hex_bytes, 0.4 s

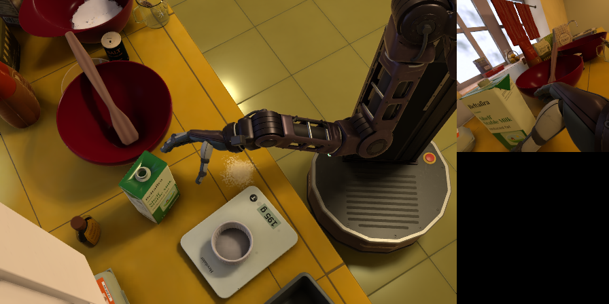R -152 987 397, -63 42 -65, -72 0 70, 81, tips 12 -14 101, 18 93 102, 3 94 103, -11 95 100, -23 92 82. Camera 1105, -5 92 39, 100 5 0

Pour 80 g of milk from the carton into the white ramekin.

8228619388767FF7CD00080082080F7FF7F080E8007E380D8017E780C8017E680D
